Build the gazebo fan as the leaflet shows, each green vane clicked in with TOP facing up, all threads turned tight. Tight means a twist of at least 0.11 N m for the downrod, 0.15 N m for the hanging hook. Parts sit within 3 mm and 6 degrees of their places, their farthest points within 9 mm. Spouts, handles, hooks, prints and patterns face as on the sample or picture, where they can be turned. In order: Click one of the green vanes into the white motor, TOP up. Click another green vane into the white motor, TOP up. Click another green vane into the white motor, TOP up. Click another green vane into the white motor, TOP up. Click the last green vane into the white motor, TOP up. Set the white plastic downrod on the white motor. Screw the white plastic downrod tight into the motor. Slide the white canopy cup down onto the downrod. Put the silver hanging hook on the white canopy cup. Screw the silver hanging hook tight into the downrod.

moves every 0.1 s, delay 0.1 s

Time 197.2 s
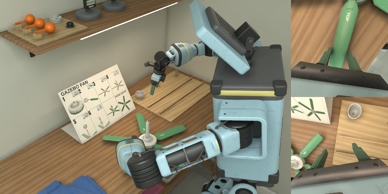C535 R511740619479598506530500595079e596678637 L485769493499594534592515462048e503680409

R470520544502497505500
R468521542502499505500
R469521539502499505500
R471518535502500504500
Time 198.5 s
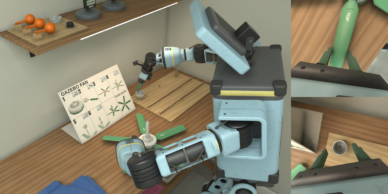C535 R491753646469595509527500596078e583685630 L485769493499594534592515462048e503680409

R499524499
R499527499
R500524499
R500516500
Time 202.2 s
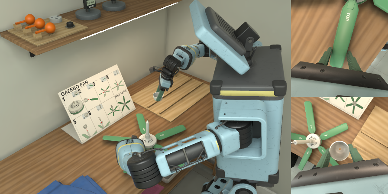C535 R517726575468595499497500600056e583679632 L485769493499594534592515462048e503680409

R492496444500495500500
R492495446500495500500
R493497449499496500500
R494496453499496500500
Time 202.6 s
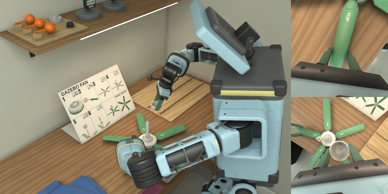C535 R515724551468595497490500600056e564681619 L485769493499594534592514462048e503680409

R496497465500497500500
R497498477500498500500
R498499489
hold
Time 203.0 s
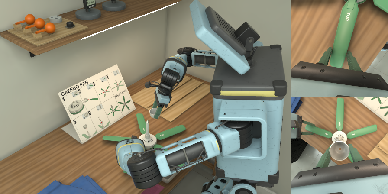C535 R513723537468595495486500599056e556682611 L485769493499594534592515462048e503680409

R500500500
hold
hold
R495501500
R490503500
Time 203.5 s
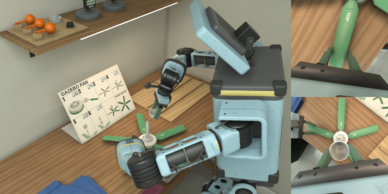C535 R513723537468595495486500599056e556682611 L485769493499594534592515462048e503680409

R484504499501500501500
R481505499
R484505499
R490505499
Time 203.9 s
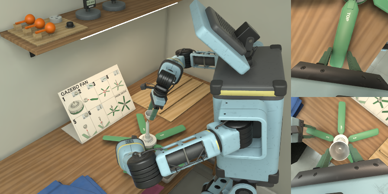C535 R506725537467594496486499599056e554683608 L485769493499594534592515463048e503680409

R495503500
hold
hold
hold
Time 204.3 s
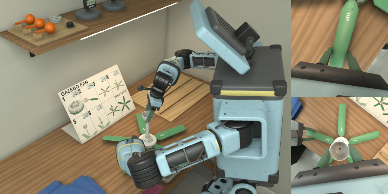C535 R504726537467594496486499599056e554683608 L485769493499594534592515462048e503680409

R500501500
R500503500e499498501
R500505500
R500505500
R500505500
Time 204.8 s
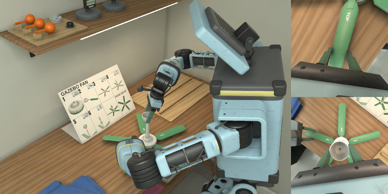C535 R504728536467594496486499599056e554683608 L485769493499594534592515462048e503680409

R500506500
R500507500
R500506500
R500504500
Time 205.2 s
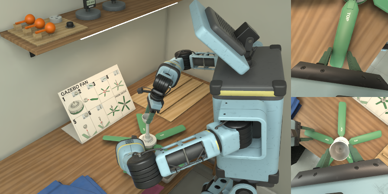C535 R504730536467594496486499599056e554684608 L485769493499594534592515463048e503680409

R500502500
hold
hold
R500500500
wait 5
R500500500500500500518
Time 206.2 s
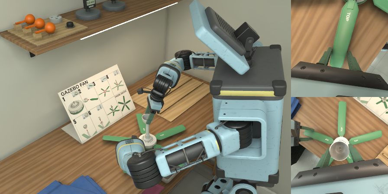C535 R504730536467594496486499599056e554684608 L485769493499594534592515462048e503680409

hold
hold
hold
R500496500
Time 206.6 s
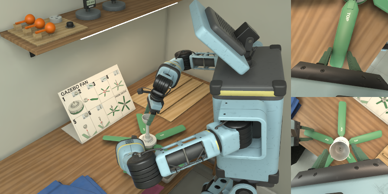C535 R504731536467594496486499599074e554684608 L485769493499594534592515462048e503680409

R500488500
R502482507500502500500
R505480519500504500500
R508487533500508500496
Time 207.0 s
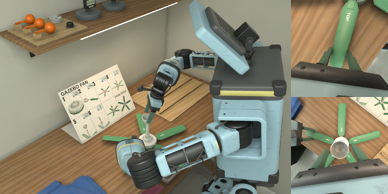C535 R504725539467594497488499599074e556681611 L485769493499594535592515463048e503680409

R511497545500511500500
R513505552500512500500
R514507553500512501500
R514507553500512501496
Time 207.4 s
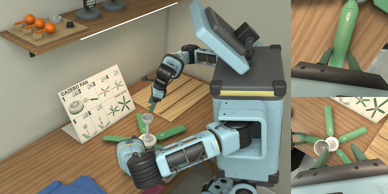C535 R509724558467594502504500600070e570681624 L485769493499594534592515463048e503680409

R514506552500513500500e541494525
R514506552500513500500e540492522
R514506552500513500500
R515508553500513500496
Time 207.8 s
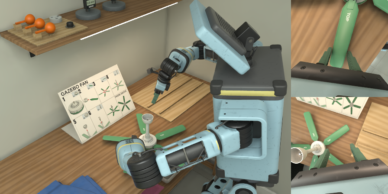C535 R515727581467594508523500597066e587678634 L485769493499594535592515462048e503680409

R514506553500513500500
R515506552500514500500
R515506552500515500500
R515507552500516500496
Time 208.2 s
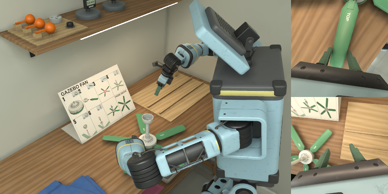C535 R521729603469594514542501591062e604676639 L485769493499594534592515462048e503680409

R516507553501516500500
R516507553501517500500
R516506552500517500500
R516507551500517500497
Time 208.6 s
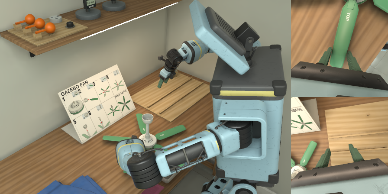C535 R527732626473594521563500578058e615673640 L485769493499594534592515462048e503680409

R516507552501518500500
R517507552501519500500
R517506551500518500500
R518507552500518500497e507494500
